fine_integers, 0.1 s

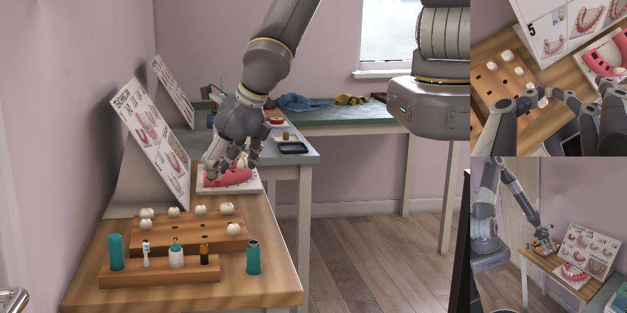R 526 46 119, 39 -26 -88, -46 -88 6, 13, tips 0 -19 176, 30 95 176, 0 17 178, -30 99 175. Base. Camera 410 1018 435, 8 -96 -28, -100 -8 -2
52644,4636,11949,28144,-6746,6821,1256,0,-1921,17552,3034,9550,17637,0,1666,17764,-3034,9926,17493,0,0,0

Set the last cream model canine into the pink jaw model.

52288,-346,12138,28102,-6948,6782,0,0,-1361,17373,3034,9536,17647,0,807,17476,-3034,9915,17501,14,0,-2
